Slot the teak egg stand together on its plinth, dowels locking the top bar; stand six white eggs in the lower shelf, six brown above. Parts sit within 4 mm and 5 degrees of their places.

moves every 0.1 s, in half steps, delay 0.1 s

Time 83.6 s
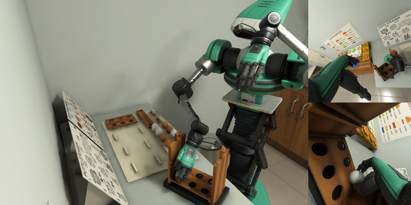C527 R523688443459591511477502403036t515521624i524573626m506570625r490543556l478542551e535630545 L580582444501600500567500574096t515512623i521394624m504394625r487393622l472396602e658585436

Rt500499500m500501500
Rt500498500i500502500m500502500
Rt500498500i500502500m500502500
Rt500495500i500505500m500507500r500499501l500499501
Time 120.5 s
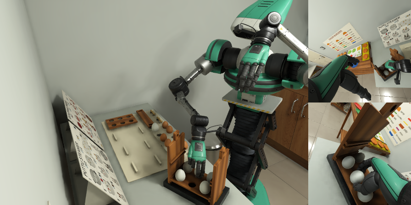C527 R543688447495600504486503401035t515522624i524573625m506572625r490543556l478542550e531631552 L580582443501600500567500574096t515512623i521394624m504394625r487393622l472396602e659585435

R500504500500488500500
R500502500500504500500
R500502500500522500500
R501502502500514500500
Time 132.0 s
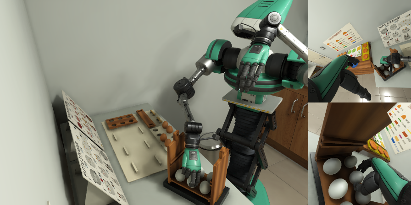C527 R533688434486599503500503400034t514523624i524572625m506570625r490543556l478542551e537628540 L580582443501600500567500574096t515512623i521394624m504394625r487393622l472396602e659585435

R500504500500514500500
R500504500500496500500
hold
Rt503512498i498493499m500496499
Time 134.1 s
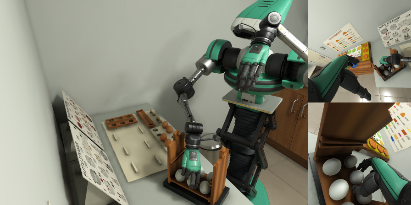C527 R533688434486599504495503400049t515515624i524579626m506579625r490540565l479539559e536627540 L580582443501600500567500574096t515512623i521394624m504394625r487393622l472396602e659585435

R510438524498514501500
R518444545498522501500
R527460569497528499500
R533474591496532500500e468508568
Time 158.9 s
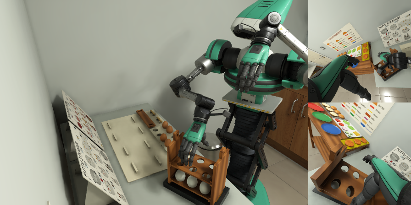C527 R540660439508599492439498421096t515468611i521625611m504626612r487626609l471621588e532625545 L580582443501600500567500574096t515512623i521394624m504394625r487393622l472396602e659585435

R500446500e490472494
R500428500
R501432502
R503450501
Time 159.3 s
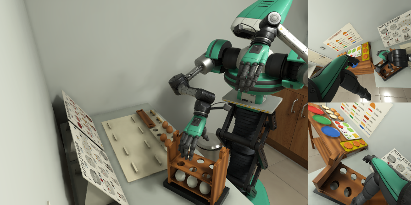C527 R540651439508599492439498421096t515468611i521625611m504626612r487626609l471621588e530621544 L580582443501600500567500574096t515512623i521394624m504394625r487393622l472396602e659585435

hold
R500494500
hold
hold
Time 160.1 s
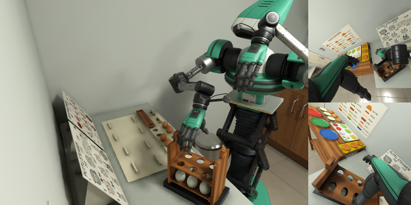C527 R538645440508599491436498423096t515468611i521625611m504626612r487626609l471621588e531618543 L577581444501600499570500572096t515512623i521394624m504394625r487393622l472396602e657585433

B514543441
B515545438
B513541443
B510532454
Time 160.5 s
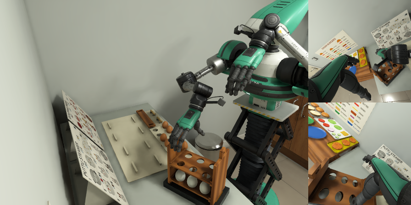C527 R531645439506599491424499435096t515468611i521625611m504626612r487626609l471621588e540618544 L571582436500600500581500559096t515512623i521394624m504394625r487393622l472396602e647585415

B506520471
hold
hold
hold
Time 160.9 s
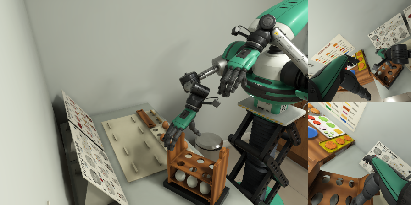C527 R527645441506599490420499441096t515468611i521625611m504626612r487626609l471621588e545618544 L566582434501600500585500553096t515512623i521394624m504394625r487393622l472396602e640585406

hold
hold
hold
hold
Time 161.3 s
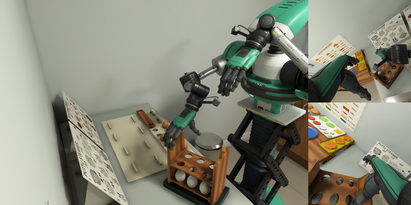C527 R527645441506599490420498441096t515468611i521625611m504626612r487626609l471621588e545618544 L566582435501600500585500553096t515512623i521394624m504394625r487393622l472396602e640585406

hold
hold
Rt500501501i500498502m500499501r500499500
Rt501506505i501493506m500495504r500485506l500496504
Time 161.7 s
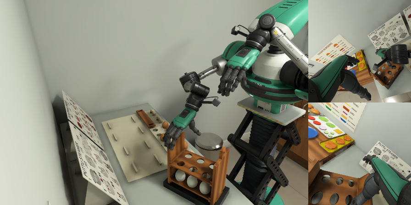C527 R527645441506599490420498441096t515469612i521624612m504626612r487626609l471621588e545618544 L566582435501600500585500553096t515512623i521394624m504394625r487393622l472396602e640585406

Rt501512508i502487510m501489508r500443502l501472516
Rt500516509i502485509m502488509r502421474l506433508
Rt500513507i502490506m502486509r503439454l508426475
Ri501493503r503474462l506454457
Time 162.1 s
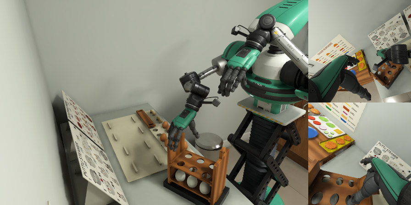C527 R527645441506599490420499441096t515482620i523610622m506614621r488552597l475568604e545618544 L566582435501600500585500553096t515512623i521394624m504394625r487393622l472396602e640585406

Rl502486467
Rr500499496
R500498500r500500495l500500495
R499478503
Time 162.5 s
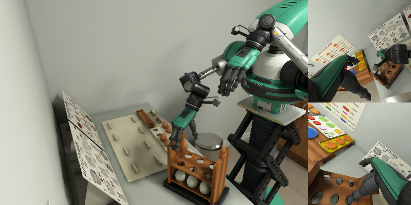C527 R527645441506599490420498441096t515487623i524606624m506607626r490540570l478539563e545618544 L566582435501600500585500553096t515512623i521394624m504394625r487393622l472396602e640585406

R499454507501498502500r500500498
R492450529502496504500r500500499
R484466556505494504500t500502501i500496502m500498500
R474490581506492504500t500507502i500488502m500493500
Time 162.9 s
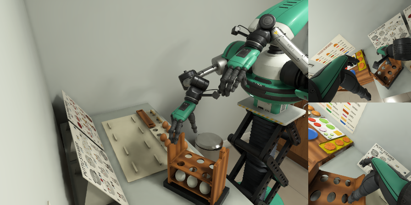C527 R525637445504599491421498439096t515487623i524606624m506606626r490540566l478539560e544616545 L566582435500600500585500553096t515512623i521394624m504394625r487393622l472396602e640585406

R471512596507490505500t500511501i500485501m500488500
R472526602505490506500t499513501i500489500m500489500e492508603
R477532604507490505500t499511500i500491500m500489500
R483536603507490505500t500510500i500489500m500488500
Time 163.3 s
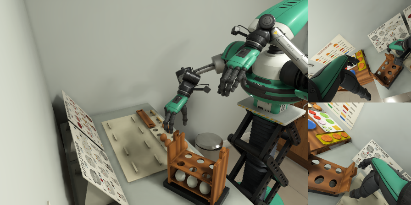C527 R519641468500600496426497433073t515502625i524589626m506592626r490540566l478539560e541617569 L566582435501600500585500553096t515512623i521394624m504394625r487393622l472396602e640585406

R488536603507490505500t500511500m500488500
R492538603507490505500t500509500i500497500m500495500
R492540603507490505500t500503500i500499500m500496500
R494540602507490505500t500498500m500499500
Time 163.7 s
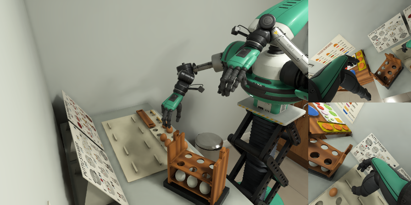C527 R517648487496600499430497428054t515513625i524581626m506582626r490540566l478539560e544618585 L566582435500600500585500553096t515512623i521394624m504394625r487393622l472396602e640585406

R494540602507490505500t500503499i500496499m500496499r500500499l501500499
R494540602507490505500t500500499i500499500m500499500r500499500l501500500
R494540602507490505500t500502500i500499500m500498500
R493540600505490506500i500502500m500501500
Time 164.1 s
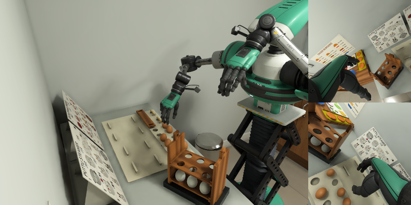C527 R515656509491600504436497423051t515513624i524579625m506579625r490540566l479539559e552612607 L566582435501600500585500553096t515512623i521394624m504394625r487393622l472396602e640585406

R495542599505490506500i500501500
R494542602507490505500r500501500
R494542602507490505500
R494544602507492505500
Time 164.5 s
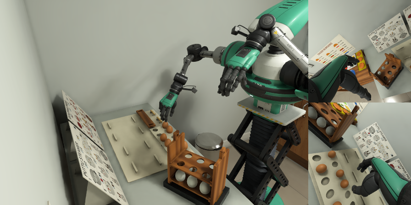C527 R513665530486599507442498419051t515514625i524580626m506580625r490540566l479539560e564599622 L566582435501600500585500553096t515512623i521394624m504394625r487393622l472396602e640585406

R493544600505492506500
R495546599505492506500
R494550598505492504500e529462512
R495558590506492504500e517480507
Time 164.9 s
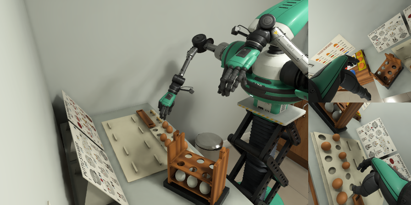C527 R511676554481598510448499415051t515514625i524580626m506580625r490540566l479539560e574583628 L566582435501600500585500553096t515512623i521394624m504394625r487393622l472396602e640585406

R494564580505492504500e505498502
R498566553505494504500
R498556526504496503500
R499534507
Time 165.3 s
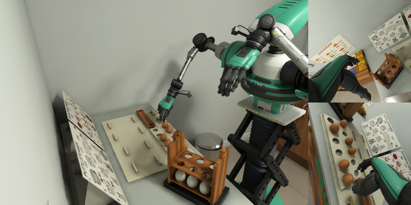C527 R511687566478597512452499412051t515514625i524580626m506580625r490540566l479539560e575584629 L566582435501600500585500553096t515512623i521394624m504394625r487393622l472396602e640585406

R501514502
hold
hold
hold
R499518498t500502500i500498500m500498500
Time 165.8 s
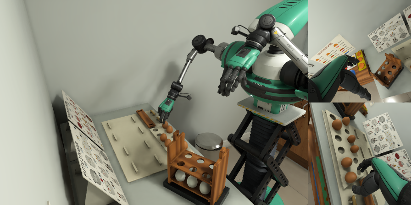C527 R511691566478597512452500412051t515514625i524580626m506580625r490540566l479539560e574587629 L566582435500600500585500553096t515512623i521394624m504394625r487393622l472396602e640585406

R499538498t500505500i500495500m500495500
R501542497t500505500i500495500
R500534500t500505500i500495500m500495500
R502520499t500504500i500494500m500495500
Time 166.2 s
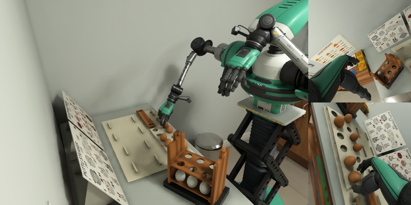C527 R511697566478597512452500412043t515518625i524576626m506576625r490540566l479539560e572591628 L566582435501600500585500553096t515512623i521394624m504394625r487393622l472396602e640585406

Rt500504500i500494500m500495500
R500500500501500502500t500504500i500500499m500495500
Rt500500499m500495500
Rt500502500i500498500m500499500
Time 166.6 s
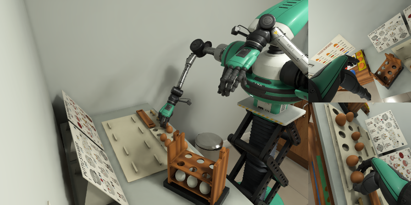C527 R511699566477597513452500412036t515521625i524572626m506570625r490540566l479539560e571593627 L566582435501600500585500553096t515512623i521394624m504394625r487393622l472396602e640585406

Rt500508499i499493500m500498499r500500499l500500499
Rt501514497i499492499m500495498r500500497l500500497
Rt501514497
Rt501514497i499492498m500494498r500500497l501500497
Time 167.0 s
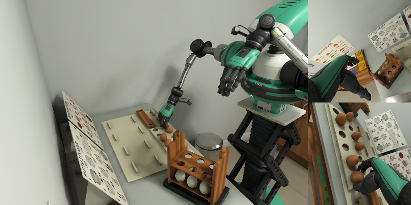C527 R511699566477596513452500412034t515522624i524572626m506570625r490540564l479539558e571593627 L566582435501600500585500553096t515512623i521394624m504394625r487393622l472396602e640585406

Ri499491498r500500497
Rr500500497l501501498
Rt501514497r500500497l500500498
R500494500t501515497m500494498r500500497l500500498
R502470499i499491498l500500498
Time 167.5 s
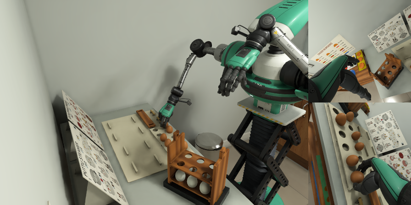C527 R511699566477596513452500412033t515522624i524572625m506569625r490540560l479540554e571593627 L566582435501600500585500553096t515512623i521394624m504394625r487393622l472396602e640585406

R505444493m499493498r500501498l500501498
R512428471502498499500t502516496i499490498
R521426444501496497500r499501498l500501499
R530436422501494497500t502517496m500493498r499501499l500501499
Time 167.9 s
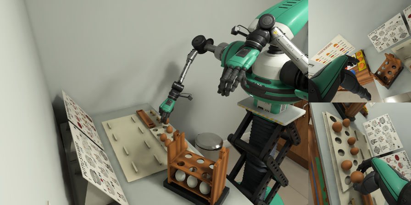C527 R512687562477596513453501412033t515523624i524571625m506569625r491541558l479541552e574587629 L566582435501600500585500553096t515512623i521394624m504394625r487393622l472396602e640585406

R532448409502494499500t502518496
R535456401502494499500i498489498r500501499
R536460399501494497500r500501499
R535464397501492497500
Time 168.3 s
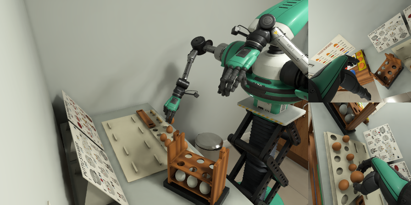C527 R519677543478597513457502410033t515523624i524571626m506569625r490542556l478542551e571589628 L566582435501600500585500553096t515512623i521394624m504394625r487393622l472396602e640585406

R535464397502492499500
R536466396502494499500
R536468396502494499500e445566441
R535468397502494499500e444562430
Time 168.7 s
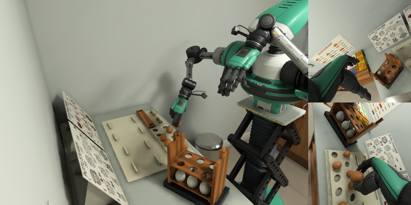C527 R527670521478597513461504408033t515523624i524571626m506569625r490542556l478542551e562602620 L566582435501600499585500553096t515512623i521394624m504394625r487393622l472396602e640585406

R535466397502492499500e446562417
R535468397501492497500e451560404
R534470395501494497500e453552396
R529468395502494499500
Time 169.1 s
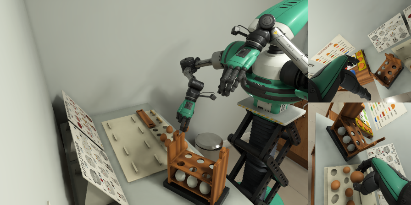C527 R535663496479597514467506406033t515523624i524571626m506569625r490542556l478542551e549617598 L566582435501600499585500553096t515512623i521394624m504394625r487393622l472396602e640585406

R527470394502492499500
R519472392501492497500
R506474389501494497500
R489478391502494499500
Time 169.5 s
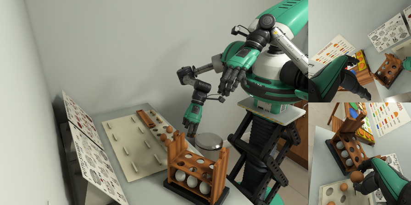C527 R539658477480597514471508405033t515523624i524571626m506569625r490542556l478542551e544622579 L566582435501600499585500553096t515512623i521394624m504394625r487393622l472396602e640585406

R474482392502494499500
R457488398500494500500
R443494406499494498500
R437510422e508482428
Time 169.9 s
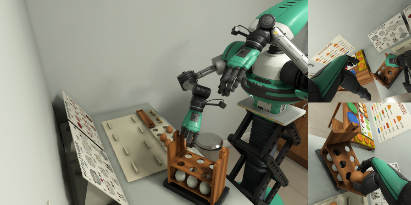C527 R533654454480597516475511404033t515523624i524571626m506569625r490542556l478542551e543621556 L566582435501600499585500553096t515512623i521394624m504394625r487393622l472396602e640585406

R441524438498496501500
R458540463498496501500
R477546482
R491532496
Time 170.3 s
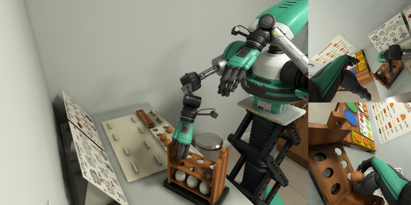C527 R523660443481597516478512403033t515523624i524571626m506569625r490542556l478542551e545618543 L566582435501600500585500553096t515512623i521394624m504394625r487393622l472396602e640585406

R496512502
hold
hold
R498512501
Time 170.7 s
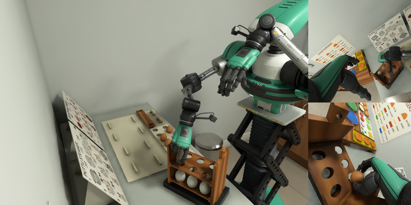C527 R522663443481597515478511403033t515523624i524571626m506569625r490542556l478542551e546620542 L566582435501600500585500553096t515512623i521394624m504394625r487393622l472396602e640585406

R496524502
R497522504
R499512503500498500500t501517496i499488497r500501500
R500506500500492500500
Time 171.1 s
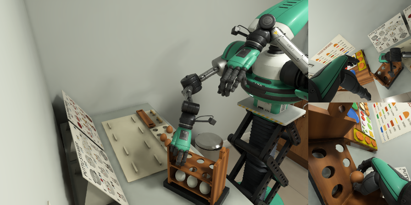C527 R522667443481597515478511403033t515523624i524571626m506569625r490542556l478542551e546622543 L566582435501600500585500553096t515512623i521394624m504394625r487393622l472396602e640585406

R500504500500490500500
R500504500500504500500
R500502500500520500500
R502502499500514500500
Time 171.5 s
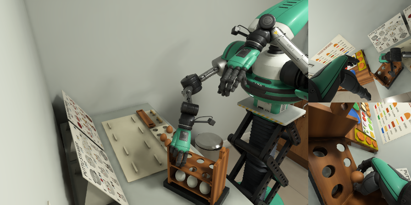C527 R522668443481597515479511403032t514523624i525571626m506569625r490543556l478542551e547622543 L566582435501600500585500553096t515512623i521394624m504394625r487393622l472396602e640585406

R501500502500496500500
hold
R500502500500496500500t502513497i498492498m500495498
Rt500504499i499497499m500498499
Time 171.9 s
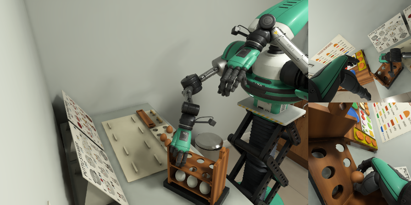C527 R522668443481597515478511403033t514522624i524571625m506569625r490543556l478542551e547622543 L566582435501600500585500553096t515512623i521394624m504394625r487393622l472396602e640585406

Rt499500500i500501500m500501500
R500500500t500499500i501501500m500502500
Rt500499500i501502500m500502500
Rt500498500i500503500m500503500
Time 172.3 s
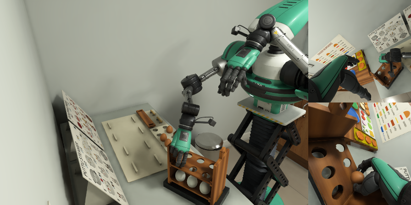C527 R522668443481597515478511403036t514520624i525572625m506570625r490543556l478542551e547622543 L566582435501600500585500553096t515512623i521394624m504394625r487393622l472396602e640585406

Rt500495500i500505500m500506500r500499501l500499501
Rt501496500i499504500m500506500r500498504l500499504
Rt501498500r500499503l500499503
Rt501500500r500499506l501499506
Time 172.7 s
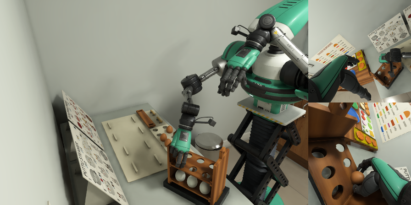C527 R522668443481597515478511403046t514516624i524577625m506577625r490541559l478540554e547622543 L566582435501600500585500553096t515512623i521394624m504394625r487393622l472396602e640585406

Rr500499505
Rr500499505
Rr500500502
Rr500500502l500500501
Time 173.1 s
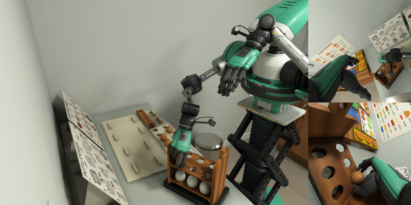C527 R522668443481597515478511403046t514516624i524577625m506577625r490540565l479540559e547622543 L566582435501600500585500553096t515512623i521394624m504394625r487393622l472396602e640585406

hold
R501494502
R503472501
R506448504
R520438517
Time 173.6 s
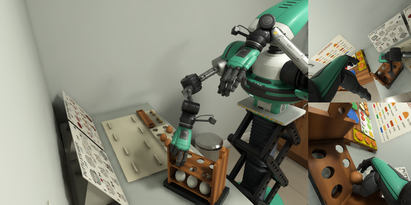C527 R522665443481597515478511403046t514516624i524577625m506577625r490540566l479540559e546622543 L566582435501600500585500553096t515512623i521394624m504394625r487393622l472396602e640585406

R535444534498500501500t501498500i500502500m500502500e482484536
R550462558
R559480580498500501500t500498500
R554498596
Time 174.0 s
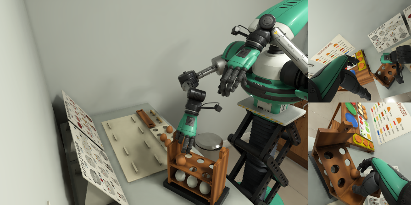C527 R532654454479597513478508403050t515515624i524579625m506579625r490540566l479540559e543620555 L566582435501600500585500553096t515512623i521394624m504394625r487393622l472396602e640585406

R544508603500500500500
R531516608500500500500
R518520610500500500500
R503524611500500500500
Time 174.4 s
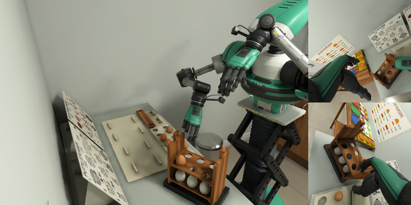C527 R538657476478597511478507403050t515514624i524579625m506579625r490540566l479540559e544622577 L566582435501600500585500553096t515512623i521394624m504394625r487393622l472396602e640585406

R490528611500500500500e526474621
R480532609500500500500
R476532607498502501500
R472532604
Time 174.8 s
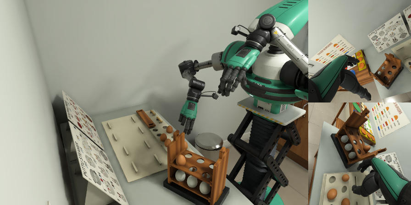C527 R534663498478597510478505403050t515514624i524579625m506579625r490540566l479540559e550615602 L566582435501600500585500553096t515512623i521394624m504394625r487393622l472396602e640585406

R470530603498500501500
R467530602
R467532602499500503500
R467534602
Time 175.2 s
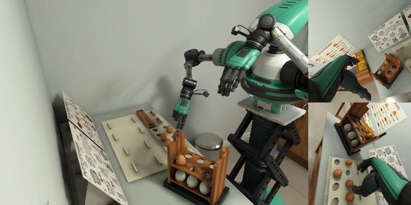C527 R527669520476597509477503403050t515514624i524579625m506579625r490540566l479540559e562602620 L566582435501600500585500553096t515512623i521394624m504394625r487393622l472396602e640585406

R467534602498500501500
R466536601
R467542598498502501500
R471552587498502501500
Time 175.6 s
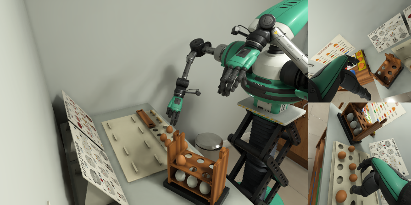C527 R521676539476597508477502403050t515514624i524579625m506579625r490540566l479540559e569592626 L566582435500600500585500553096t515512623i521394624m504394625r487393622l472396602e640585406

R476560575498500501500
R483560549498500501500
R490552525
R498532505
